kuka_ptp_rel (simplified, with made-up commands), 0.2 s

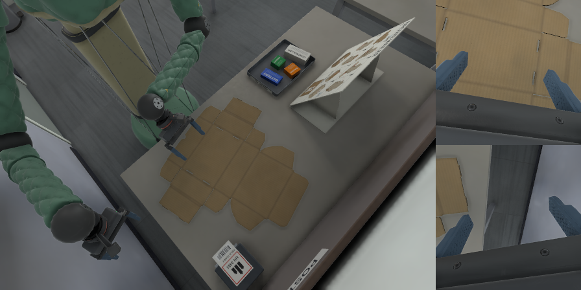R joints 3 39 7 107 39 -99 -7, 656 -577 186, 20 -2 -98, 21 -98 6, 110. L joints 22 3 -64 102 -16 -93 66, 609 -210 117, 64 3 -77, 6 -100 0, 110. Torso joints 857. Base. Camera 941 -374 929, -29 25 -93, 80 59 -9

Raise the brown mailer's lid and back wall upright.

R: PTP_REL {A1 3.91, A2 -0.39, A3 -5.46, A4 -2.30, A5 0.08, A6 1.51, A7 -4.65}
L: PTP_REL {A1 -0.29, A2 0.02, A3 -0.09, A4 -0.81, A5 -0.27, A6 0.89, A7 0.31}
